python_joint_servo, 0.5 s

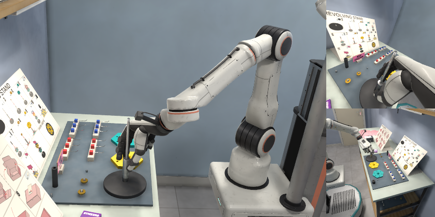R joints -36 -3 121 -69 77 112, 531 143 108, 32 10 -94, 35 -94 2, 41, tips 20 36 177, 34 98 178, 9 98 178, -14 58 87, -31 57 79. Torso joints 334. Base. Camera 543 1111 721, -11 -91 -40, -99 8 9
arm.servo_j([-0.627, -0.057, 2.106, -1.200, 1.344, 1.955])
arm.gripper.move(0.041)
arm.move_thumb(0.020, 0.036, 0.177)
arm.move_index(0.034, 0.098, 0.178)
arm.move_middle(0.009, 0.098, 0.178)
arm.move_ring(-0.014, 0.058, 0.087)
arm.move_little(-0.031, 0.057, 0.079)
torso.move(0.334)
base.move(0.000, 0.000, 0.000)

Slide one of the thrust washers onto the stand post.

arm.servo_j([-0.641, -0.121, 2.152, -1.200, 1.372, 1.939])
arm.gripper.move(0.040)
arm.move_thumb(0.021, 0.036, 0.177)
arm.move_index(0.034, 0.096, 0.178)
arm.move_middle(0.009, 0.097, 0.178)
arm.move_ring(-0.014, 0.057, 0.093)
arm.move_little(-0.030, 0.056, 0.084)
